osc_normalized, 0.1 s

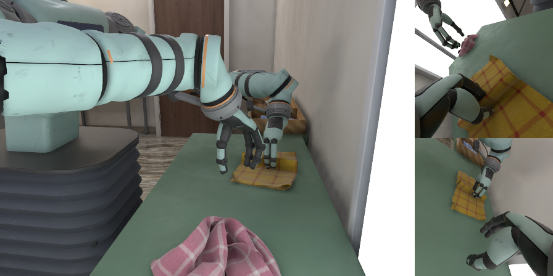R 459 -147 89, -4 -4 -100, 70 71 -6, 46, tips 13 10 104, 18 69 105, 3 69 105. L 527 65 12, 0 -1 -100, 9 100 -1, 6, tips 13 -31 103, 17 -48 104, 4 -51 104. Base. Camera 489 -668 297, -15 95 -29, 99 15 -1

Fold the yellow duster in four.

[0.000, 0.000, 0.000, 0.000, 0.000, 0.000, -0.13, 0.000, 0.000, 0.000, 0.000, 0.000, 0.000, 0.000, 0.000, 0.000, 0.000, 0.000, 0.007, 0.000, 0.000, 0.000, 0.93, 0.001, -0.024, -0.012, 0.002, 0.018, 0.001, 0.000, 0.012, -0.006, 0.000, 0.000, 0.000]
